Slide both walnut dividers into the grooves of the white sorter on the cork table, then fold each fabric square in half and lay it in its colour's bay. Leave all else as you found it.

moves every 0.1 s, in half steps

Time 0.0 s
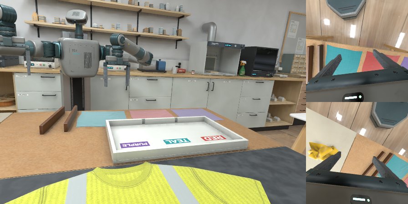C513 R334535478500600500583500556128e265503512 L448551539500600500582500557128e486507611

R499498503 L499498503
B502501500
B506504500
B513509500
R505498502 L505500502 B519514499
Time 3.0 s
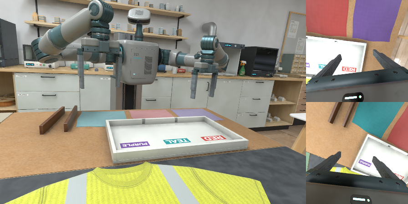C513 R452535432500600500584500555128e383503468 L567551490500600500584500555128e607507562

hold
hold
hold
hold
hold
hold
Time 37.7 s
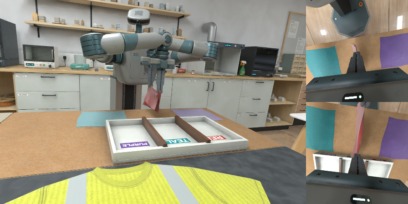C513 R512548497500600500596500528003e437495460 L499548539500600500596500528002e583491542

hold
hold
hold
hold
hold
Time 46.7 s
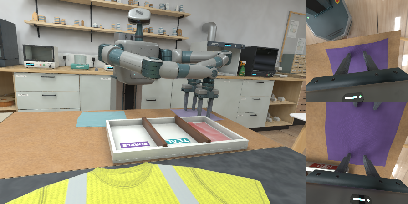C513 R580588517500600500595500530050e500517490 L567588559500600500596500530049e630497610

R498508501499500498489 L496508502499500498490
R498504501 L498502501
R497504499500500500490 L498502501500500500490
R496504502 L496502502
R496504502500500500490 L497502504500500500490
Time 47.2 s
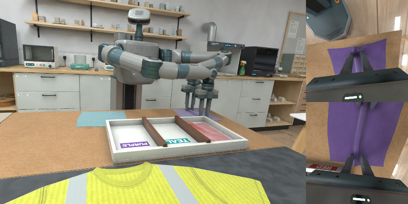C513 R580588517500600500595500530020e500518490 L567588559500600500596500530019e630497610

R497504504500500500490 L497502504500500500490
R497504504500500500490 L496502505500500500490
R496504505
R496504505500500500495 L497502506500500500494
R496504505500500500495 L497502504500500500495
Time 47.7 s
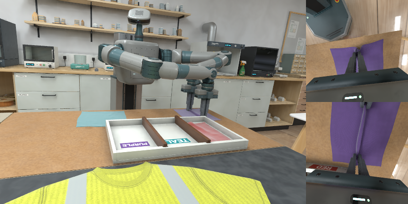C513 R580588518500600500595500530009e500518490 L567588559500600499596500529007e630498610

R496504502
R498504501500500500495
R498504501500500500495
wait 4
R496488502 L499488503
R496468502 L497468504
R498436501 L497436504
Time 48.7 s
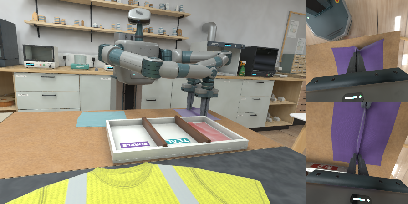C513 R580586518500600500595500530008e500517490 L567586560500600499596500530003e631497611

R496408502 L497410504502500499500
R496394505 L497394504e495430516
R496390502501502502500 L497390504
R496388502 L496388505
R497388504 L497390504503500501500
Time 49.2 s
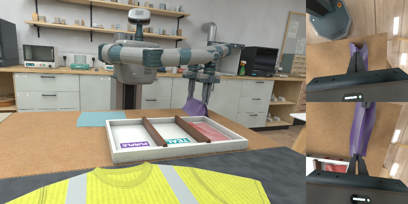C513 R580564518500600500596500529008e500504489 L567564560500600500596500530003e630483615

R497388504 L497390504
R497392504 L497392504
R496410502 L496410505e490450519
R496432502 L496432502
R496460502 L496462502
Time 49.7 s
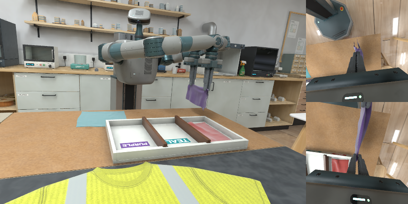C513 R580545519499600500596501529008e501492491 L567545561500600500596500530003e627472619

L498482501
R498494501
hold
L496498502
hold
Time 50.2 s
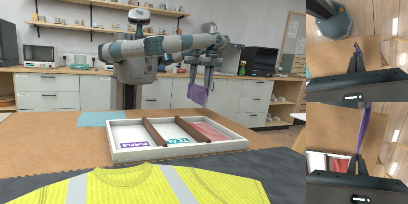C513 R580544519499600500596501530008e501491491 L567543561500600501596500529003e627470620

hold
hold
R497500499
hold
hold
hold
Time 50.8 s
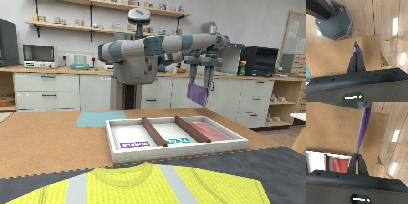C513 R580544519499600500596501529008e501491491 L567543561500600501596500529003e627470620

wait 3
B500498500
B499491499
B498479498
R492496498 B497465496
B497453494
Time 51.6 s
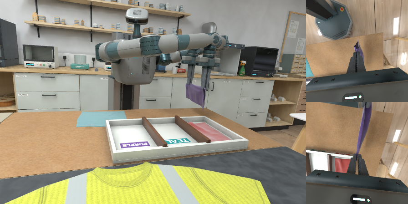C513 R573544515499600500596501529008e493491487 L560544557499600500596501529003e620470614

R491496496 B496444493
B495439493
B495437493
B495439493
B495443493
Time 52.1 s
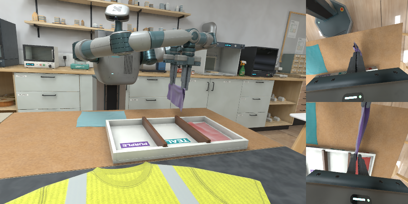C513 R541544496499600500596500526008e462491471 L530543539500600501596500526003e592470596

B496450493
B497459495
B498471496
B499485498
hold
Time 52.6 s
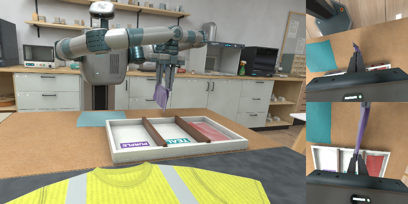C513 R522544485500600501597500525008e442491462 L511543528500600501597500525003e575471584

hold
hold
hold
hold
R496498500
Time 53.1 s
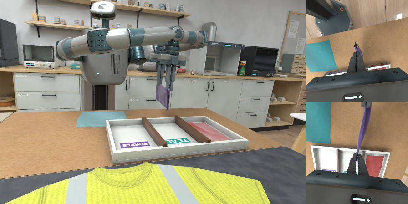C513 R523544486499600500597501525008e443491462 L512543529500600501597500525003e575470584

hold
hold
hold
L498498501
hold
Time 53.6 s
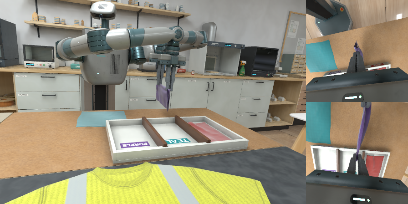C513 R523544486499600500597501525008e443491462 L512543529500600501597500525003e575470584

hold
hold
hold
hold
hold
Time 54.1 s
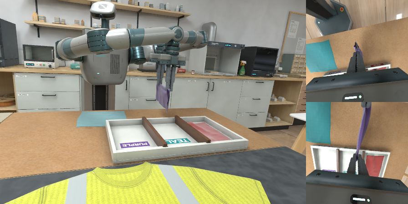C513 R523544486499600500597501525008e443491462 L512543529500600501597500525003e575471585

hold
hold
hold
hold
hold
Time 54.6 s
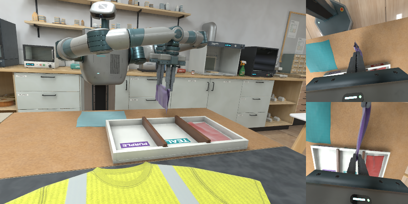C513 R523544486499600500597501525008e443491462 L512543529500600501597500525003e575471585

hold
hold
hold
hold
hold
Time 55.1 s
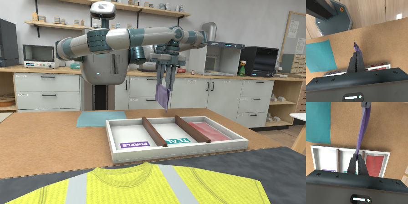C513 R523544486499600500597501525008e443491462 L512543529500600501597500525003e575471585

hold
hold
hold
hold
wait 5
R492496481500500496500 L493498486501500497500
